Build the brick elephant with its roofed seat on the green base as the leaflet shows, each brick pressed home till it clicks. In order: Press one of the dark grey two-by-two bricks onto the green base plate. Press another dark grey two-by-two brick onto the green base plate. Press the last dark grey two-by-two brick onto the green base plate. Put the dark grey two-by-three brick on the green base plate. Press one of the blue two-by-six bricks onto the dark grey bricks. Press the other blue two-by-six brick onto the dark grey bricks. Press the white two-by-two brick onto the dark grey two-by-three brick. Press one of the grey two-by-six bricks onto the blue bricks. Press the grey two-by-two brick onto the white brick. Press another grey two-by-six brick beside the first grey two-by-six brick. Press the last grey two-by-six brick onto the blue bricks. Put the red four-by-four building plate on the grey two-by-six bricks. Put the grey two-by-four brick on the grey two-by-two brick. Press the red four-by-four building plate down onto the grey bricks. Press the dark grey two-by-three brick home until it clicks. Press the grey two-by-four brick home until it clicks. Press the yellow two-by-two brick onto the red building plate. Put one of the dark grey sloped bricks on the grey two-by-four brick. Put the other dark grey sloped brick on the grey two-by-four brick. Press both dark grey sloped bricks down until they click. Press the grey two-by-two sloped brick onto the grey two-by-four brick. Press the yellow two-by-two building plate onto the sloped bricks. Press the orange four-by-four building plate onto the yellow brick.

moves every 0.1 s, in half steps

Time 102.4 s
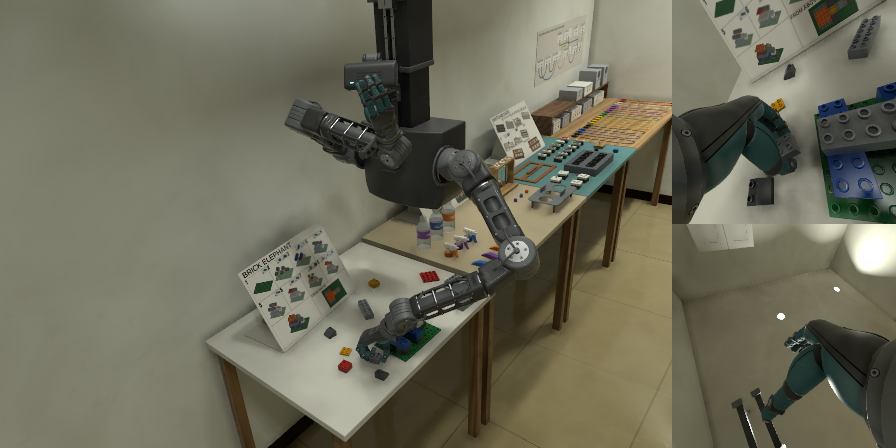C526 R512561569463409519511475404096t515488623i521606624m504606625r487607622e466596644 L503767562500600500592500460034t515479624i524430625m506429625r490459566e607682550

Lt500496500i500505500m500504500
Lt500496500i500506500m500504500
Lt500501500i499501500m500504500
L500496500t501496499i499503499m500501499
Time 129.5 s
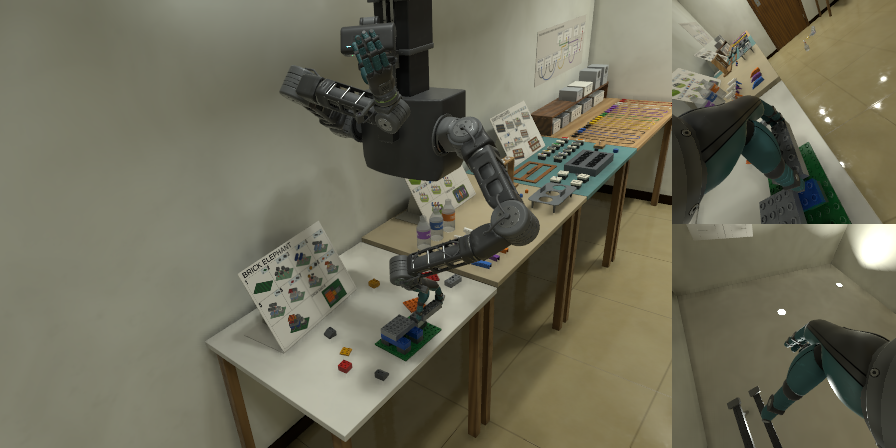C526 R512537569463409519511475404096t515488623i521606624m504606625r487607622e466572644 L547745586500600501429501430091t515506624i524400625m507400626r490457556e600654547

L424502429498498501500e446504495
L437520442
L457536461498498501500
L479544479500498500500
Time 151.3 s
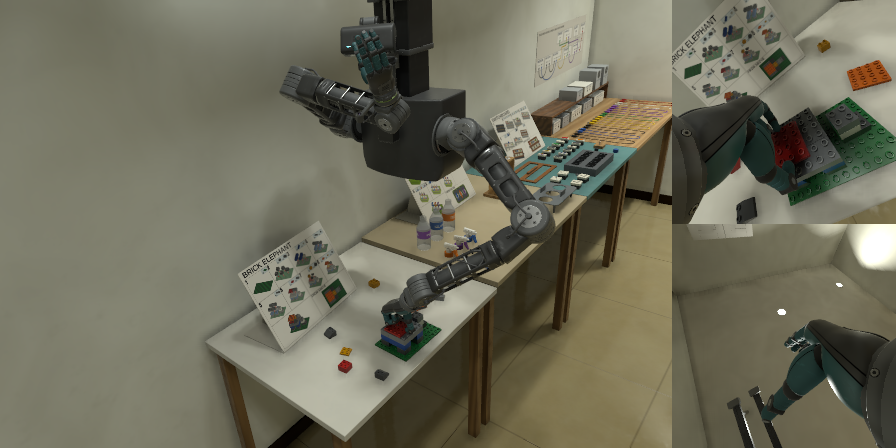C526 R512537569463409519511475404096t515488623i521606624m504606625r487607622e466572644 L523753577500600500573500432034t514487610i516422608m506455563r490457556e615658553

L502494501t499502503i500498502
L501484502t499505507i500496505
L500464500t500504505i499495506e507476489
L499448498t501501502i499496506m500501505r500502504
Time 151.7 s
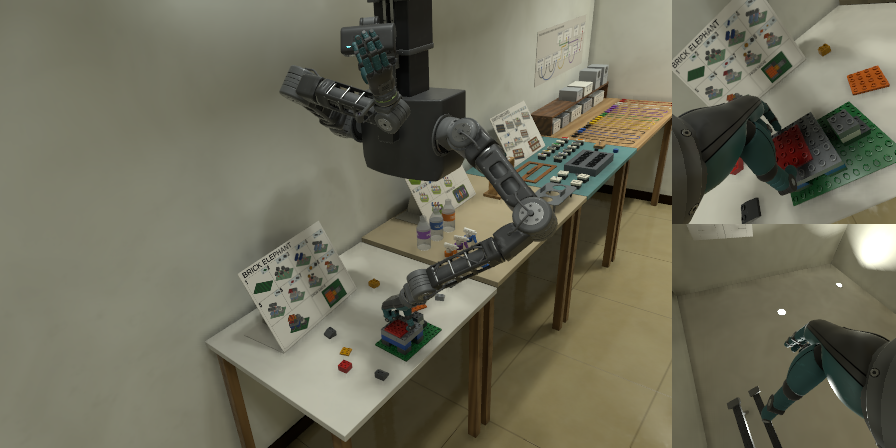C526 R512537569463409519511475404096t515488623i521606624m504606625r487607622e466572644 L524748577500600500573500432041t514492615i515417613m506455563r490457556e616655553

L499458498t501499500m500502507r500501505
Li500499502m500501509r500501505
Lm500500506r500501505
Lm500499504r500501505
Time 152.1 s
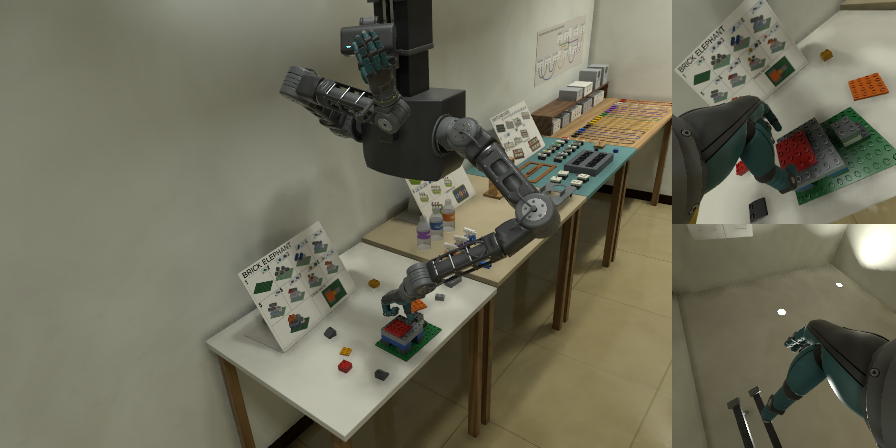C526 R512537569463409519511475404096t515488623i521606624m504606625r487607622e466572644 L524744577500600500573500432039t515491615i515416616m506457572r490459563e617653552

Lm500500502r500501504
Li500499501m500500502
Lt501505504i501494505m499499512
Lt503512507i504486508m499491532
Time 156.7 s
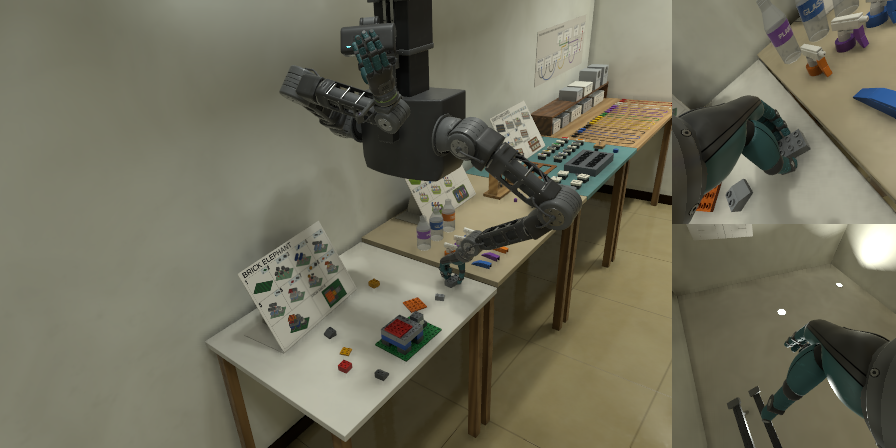C526 R512537569463409519511475404096t515488623i521606624m504606625r487607622e466572644 L582766658500600500565500424034t515478625i524430625m506430625r490459566e644664583

Lt500495500i500505500m500505500
Lt500495500i500505500m500505500
Lt499500500i500503500m500502500
Lt500493498i499503499m500503499
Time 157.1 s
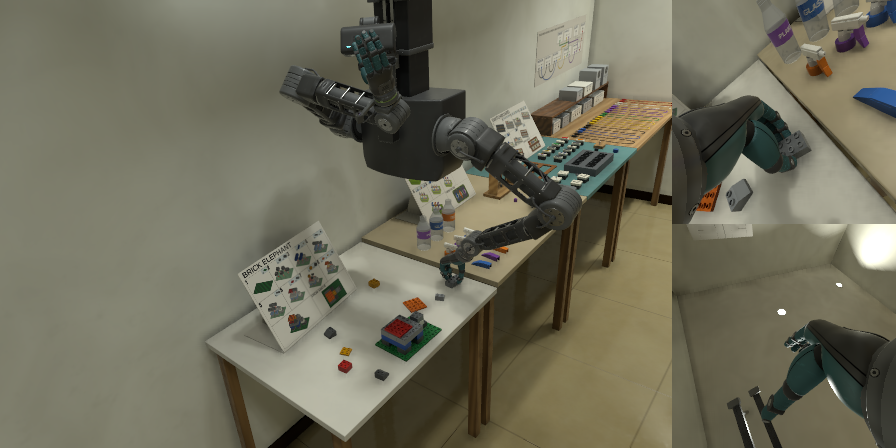C526 R512537569463409519511475404096t515488623i521606624m504606625r487607622e466572644 L582766658500600500565500424029t515477625i524433626m506433626r490459566e644664583

L499496498t501485496i499506498m500505497r500500497
L499480496t502479494i499508497m500508496
L493462490t502481495m500508497r500500497
L478454469500498500500i499509497m500509497r500500497
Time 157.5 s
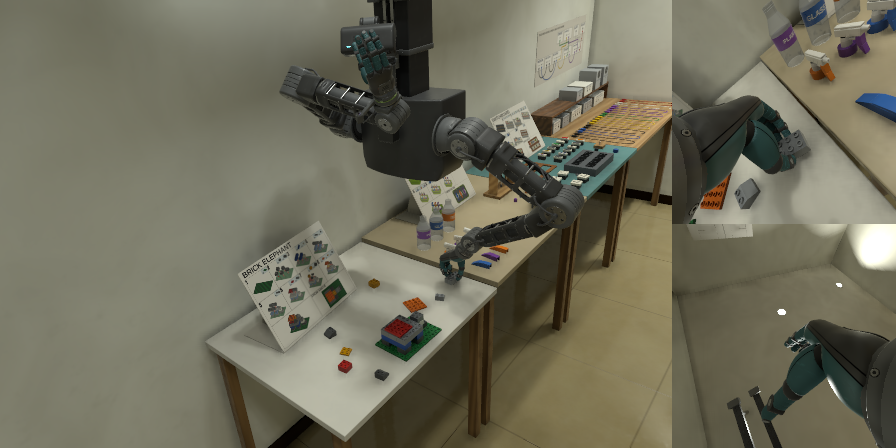C526 R512537569463409519511475404096t515488623i521606624m504606625r487607622e466572644 L582761657500600501565500424027t515475624i524433625m506433625r490459562e645662582

L461456445
L446462424498496501500i499509498r500500497
L439468414500496500500
L438472410500496500500r500499497
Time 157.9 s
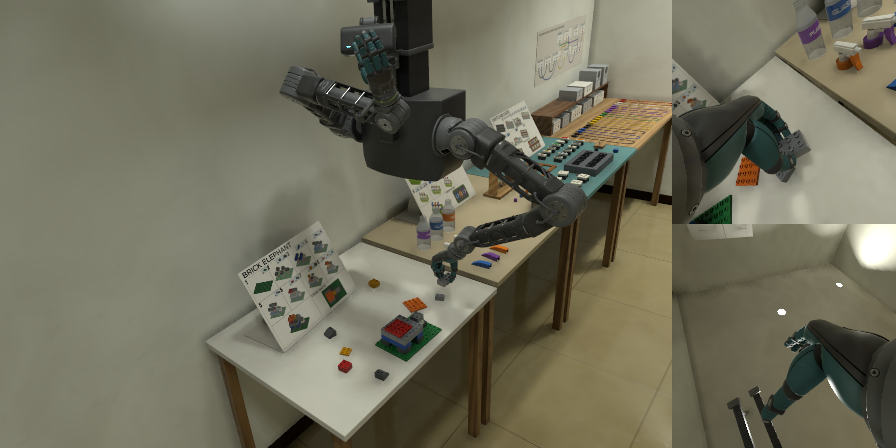C526 R512537569463409519511475404096t515488623i521606624m504606625r487607622e466572644 L571753642500600500567500426027t515475624i524433625m507433625r490459559e642657572

L435476409500496500500
L436476411500496500500
L436476411500496500500r500499498
L435476409500496500500
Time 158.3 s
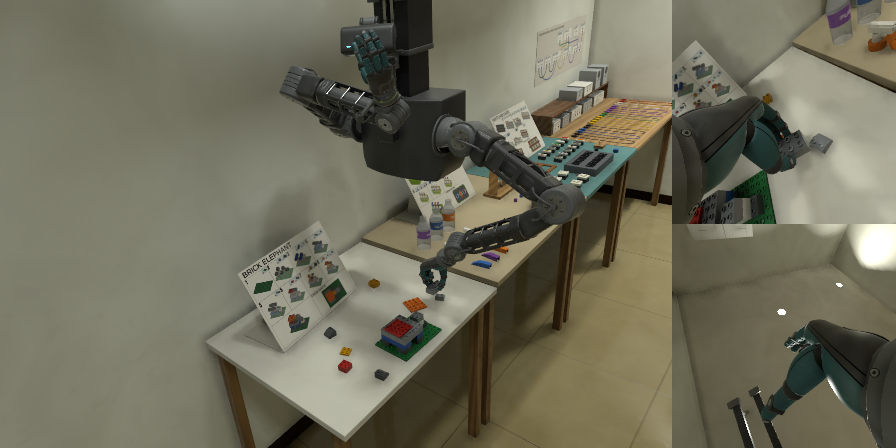C526 R512537569463409519511475404096t515488623i521606624m504606625r487607622e466572644 L559748624500600500569500427027t515475624i524433625m507433625r490458556e637651563

L437476408500496500500
L435476409500496500500e473476466
L438476410500496500500
L438480412498496501500
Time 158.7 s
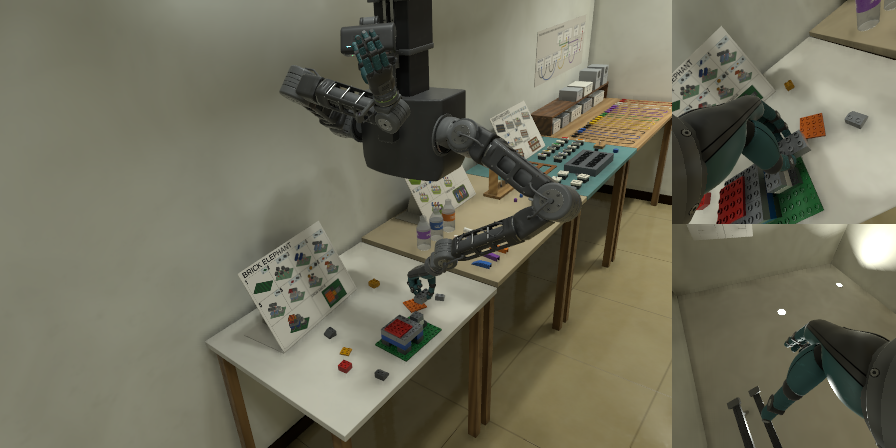C526 R512537569463409519511475404096t515488623i521606624m504606625r487607622e466571644 L546743605500600500570500429027t515475624i524433625m507433625r490458556e631647557

L441484415500496500500
L446494424500496500500
L454504437
L471522461
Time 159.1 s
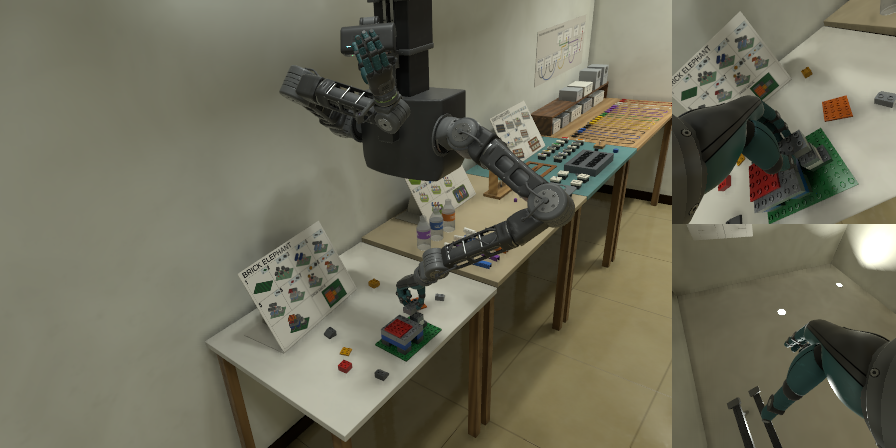C526 R512537569463409519511475404096t515488623i521606624m504606625r487607622e466571644 L536742591500600500572500430027t515475624i524433625m507433625r490458556e626647554

L489532483
L499524496
L500510500
hold
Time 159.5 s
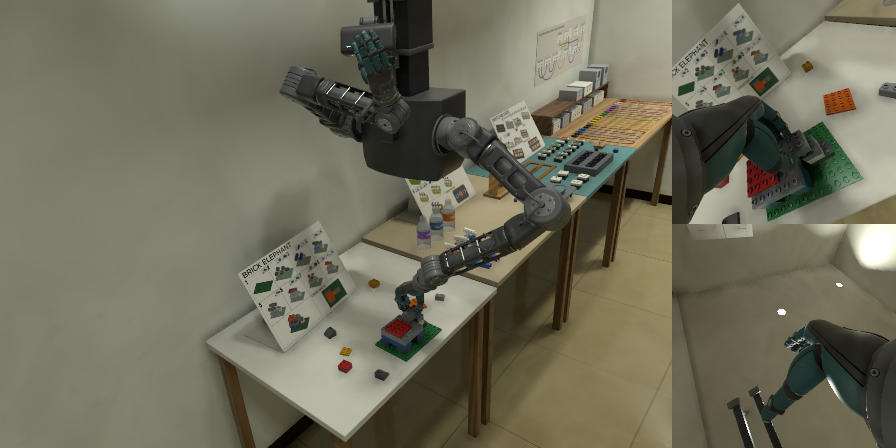C526 R512537569463409519511475404096t515488623i521606624m504606625r487607622e466571644 L535746590500600500572500430027t515475624i524433625m507433625r490458556e624649553

L500500500
hold
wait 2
L497504497503500497500
L494510493505502494500
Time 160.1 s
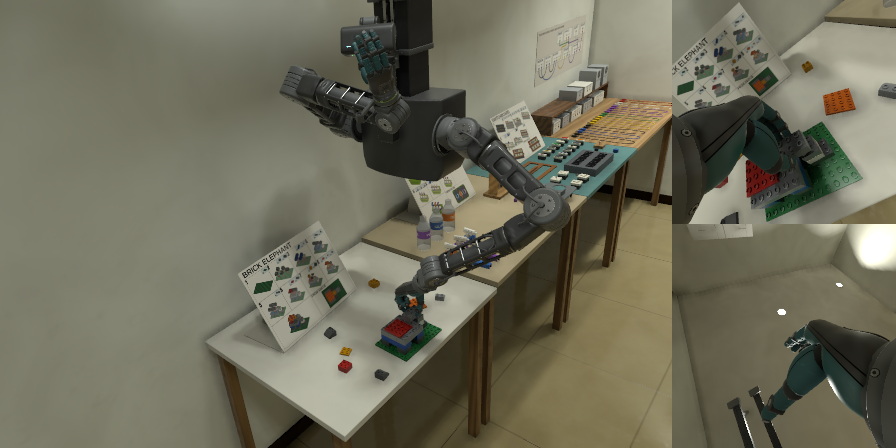C526 R512537569463409519511475404096t515488623i521606624m504606625r487607622e466571644 L535747590501600501572500430027t515475624i524433625m507433625r490458556e624650553

L491510492505502494500
hold
L498502499
L496502501
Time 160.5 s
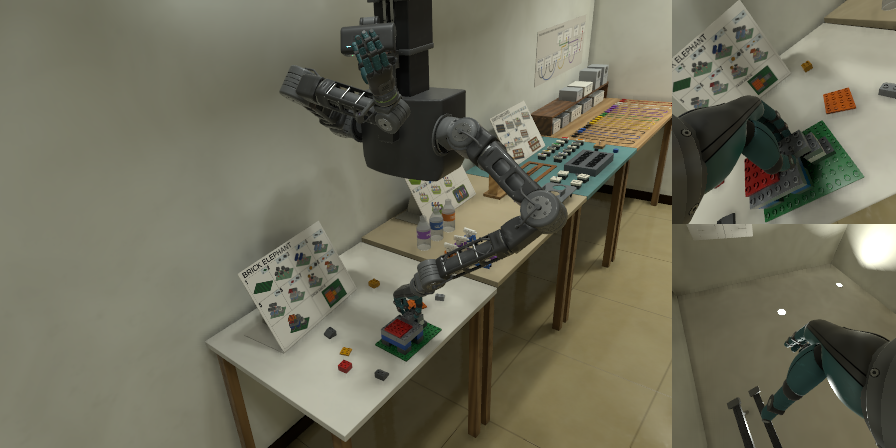C526 R512537569463409519511475404096t515488623i521606624m504606625r487607622e466571644 L534748589503600503571500430027t515475624i524433625m507433625r490458556e622651553

L496502499
L499502498
L505502494
L505502494
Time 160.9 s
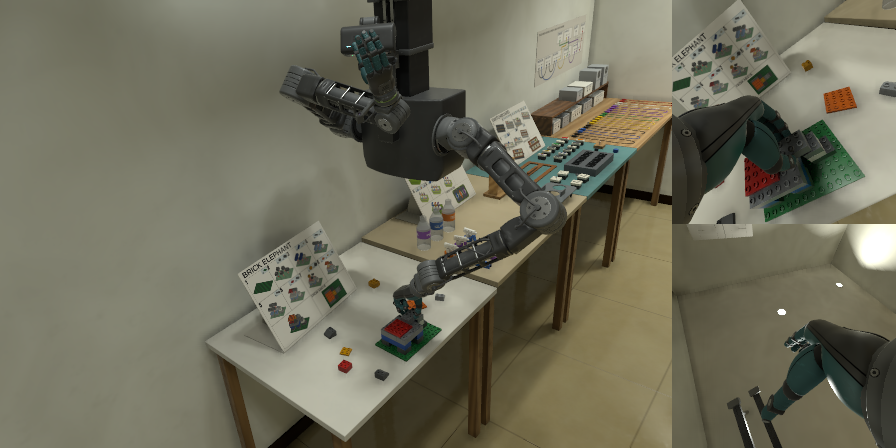C526 R512537569463409519511475404096t515488623i521606624m504606625r487607622e466571644 L534748589503600503571500430027t516475624i524433625m507433625r490458556e621651553

hold
L498502499
L496502501
L494502502t503481495r500499500
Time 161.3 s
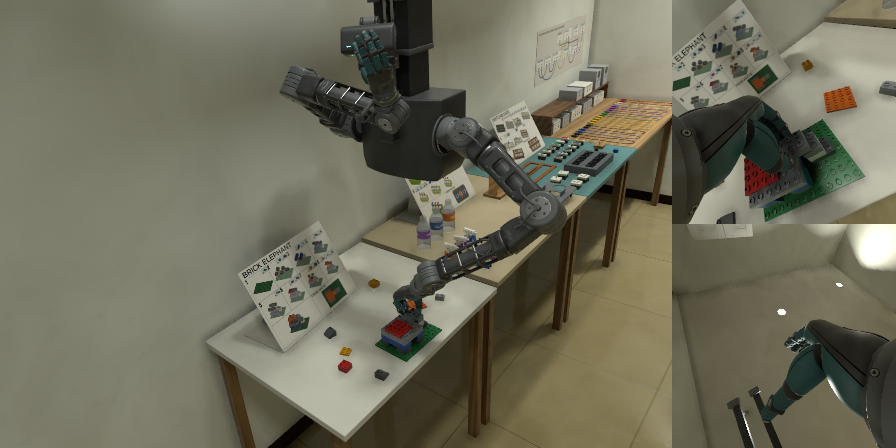C526 R512537569463409519511475404096t515488623i521606624m504606625r487607622e466571644 L534748588503600503571500430027t516475624i524434625m507433625r490457556e621651553

hold
hold
L502502499
L504504499
hold
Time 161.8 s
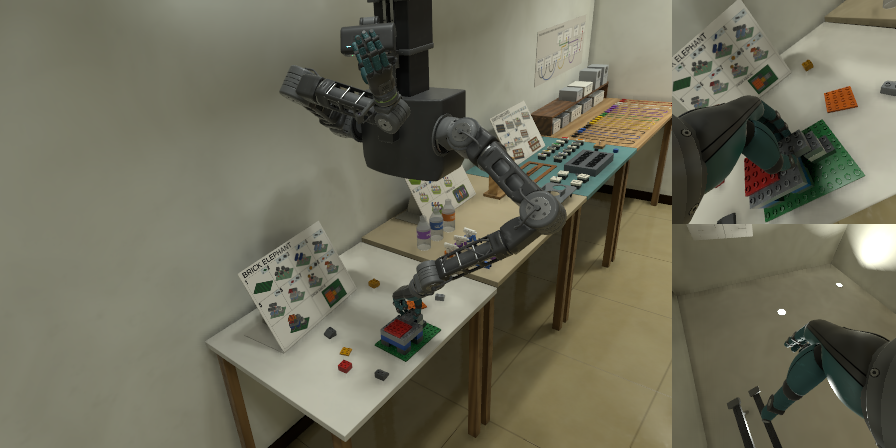C526 R512537569463409519511475404096t515488623i521606624m504606625r487607622e466571644 L534748588503600503571500430026t516475624i524433625m507433625r490457556e621652553

L502504501
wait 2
L502508501t502478494i498511497m499510497
L502512501t503469489i498515495m499514495
L502516501i498516495
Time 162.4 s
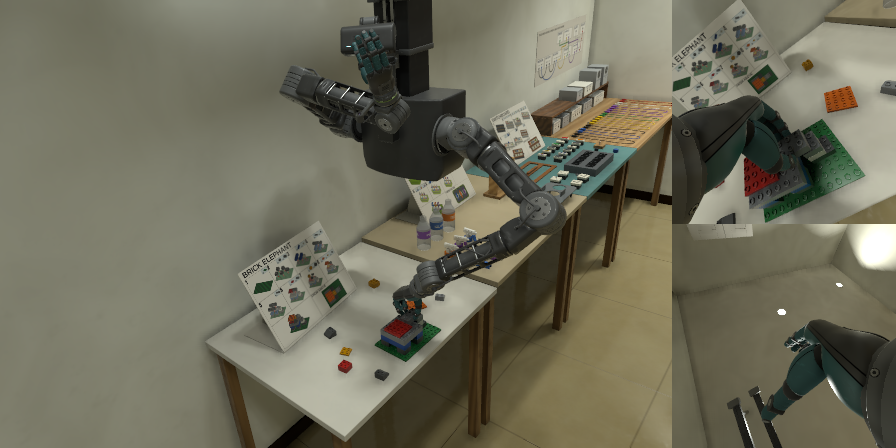C526 R512537569463409519511475404096t515488623i521606624m504606625r487607622e466571644 L534749589503600503571500430026t516475624i524434625m506434625r490457556e621652553

L504522501t504468488m499514495
L505524503
L505524503t502468488m499514494
L505524503
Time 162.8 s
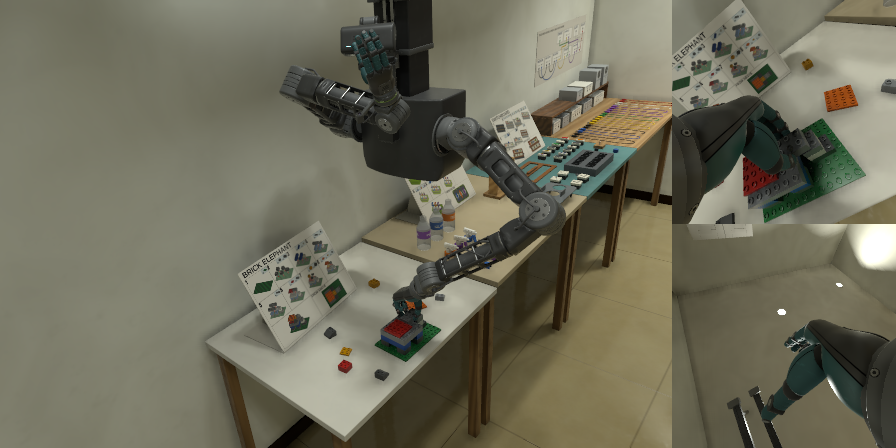C526 R512537569463409519511475404096t515488623i521606624m504606625r487607622e466571644 L534750588503600503571500430025t516475624i524434625m506434624r490457556e621652553

L505520503
L505510503
L505500503
L505500503
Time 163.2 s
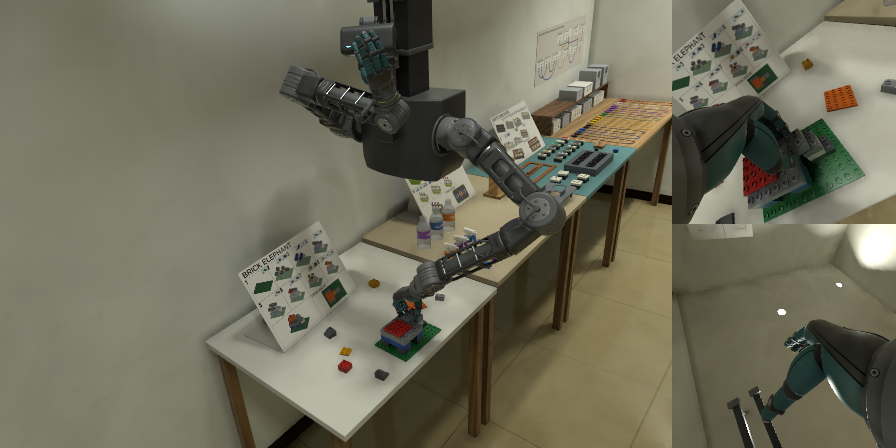C526 R512537569463409519511475404096t515488623i521606624m504606625r487607622e466572644 L534749589503600503571500430026t516475624i524434625m506434624r490457556e621652553

L502500501
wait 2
L500494500t503471490i498514496m500513496
L500488500t502474492i498512497m500512497
L500490500t502476493m500511497
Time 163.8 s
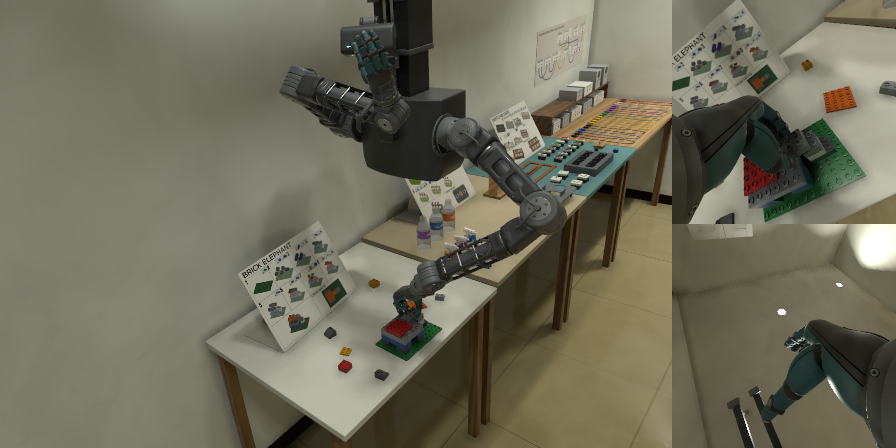C526 R512537569463409519511475404096t515488623i521606624m504606625r487607622e466571644 L534749589503600503571500430026t516475624i524434625m506434625r490457556e621652553

L500500500t502477493i498511497
Lt502479494m499510496
L499504502i499510497
L500504500t502480494
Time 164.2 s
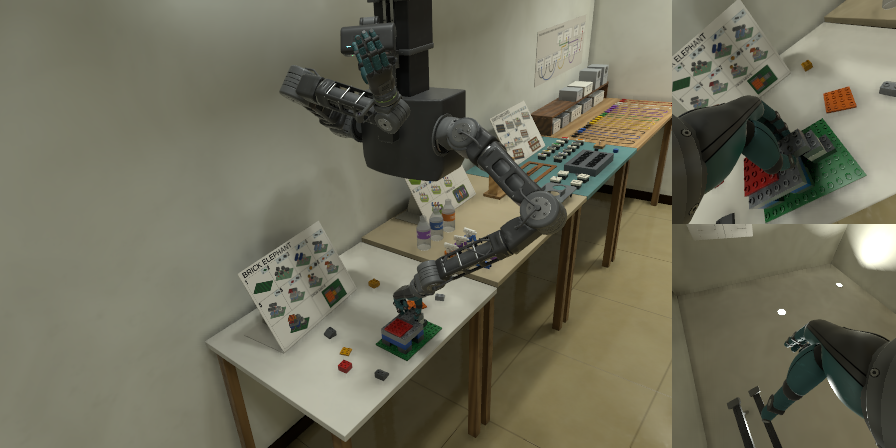C526 R512537569463409519511475404096t515488623i521606624m504606625r487607622e466571644 L534749589503600503571500430026t516475624i524434625m506434625r490457556e621652553

hold
L499502498
L498500499t501480495i499509498m500509497
L498500499
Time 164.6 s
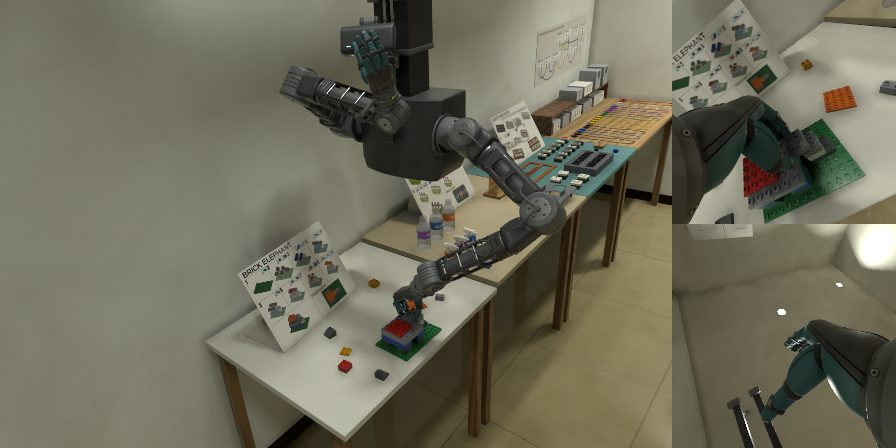C526 R512537569463409519511475404096t515488623i521606624m504606625r487607622e466571644 L534749589503600503571500430026t516475624i524434625m506434625r490457556e621652553

Lm500508497
L501502496
hold
hold
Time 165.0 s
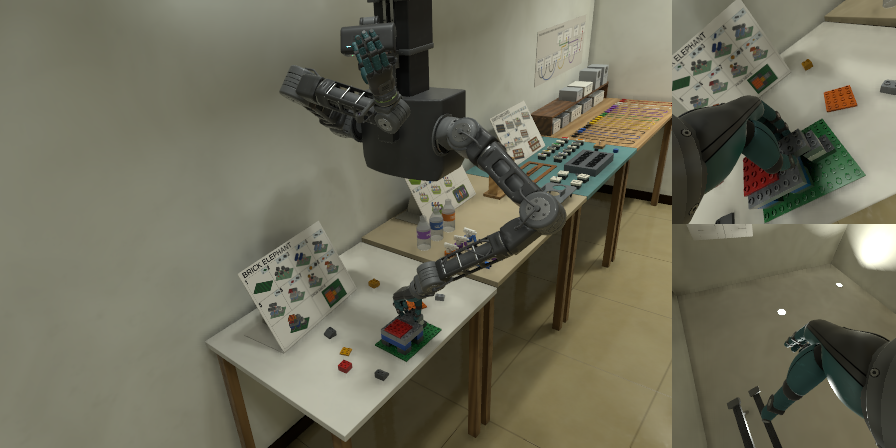C526 R512537569463409519511475404096t515488623i521606624m504606625r487607622e466571644 L534749588503600503571500430026t516475625i524434626m506434625r490457556e621652553

L499502498
L498502501
L494504502
hold
hold
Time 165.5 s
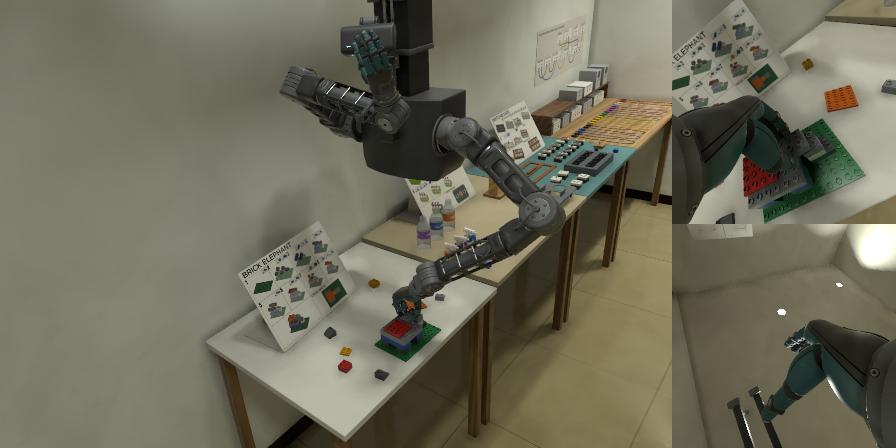C526 R512537569463409519511475404096t515488623i521606624m504606625r487607622e466571644 L533749588503600503571500430026t516475625i524434626m506434624r490457556e621652553

L502504499
L503504497
L505506496
Le497496497
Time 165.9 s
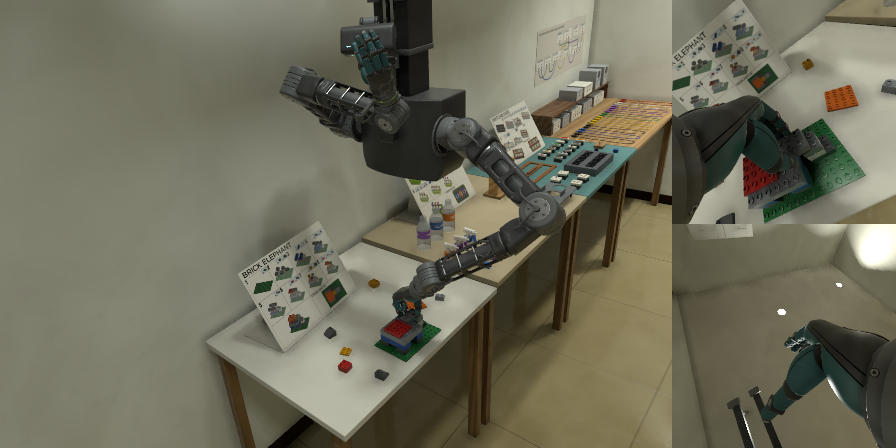C526 R512537569463409519511475404096t515488623i521606624m504606625r487607622e466571644 L533749588503600503571500430026t516475625i524434626m506434624r490457556e621652553

L502506501
L501506504
hold
hold
L503506503
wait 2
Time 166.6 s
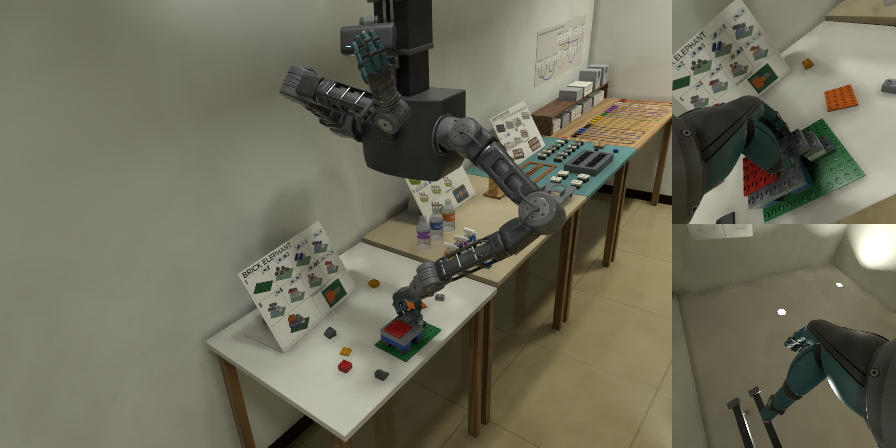C526 R512537569463409519511475404096t515488623i521606624m504606625r487607622e466571644 L533749588503600503571500430026t516475625i524434626m506434624r490457556e620652553

L503510503t502472490i498513495m500513495
L504516505t503468488i497515494m500515494
L504520505i497515495
L504524505t503467488
